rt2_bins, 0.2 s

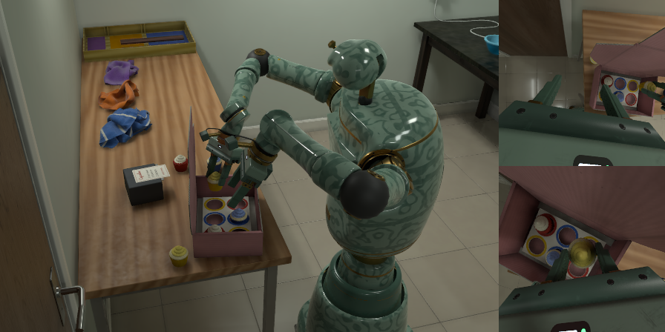R 503 -81 136, 30 25 -92, 64 -77 0, 49. L 458 222 304, 50 -2 -86, -3 -100 0, 74. Base. Camera 493 1264 1083, -6 -83 -56, -100 6 1

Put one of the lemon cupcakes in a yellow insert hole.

0 128 128 128 128 128 128 143 128 128 128 128 128 128 85 138 161 111
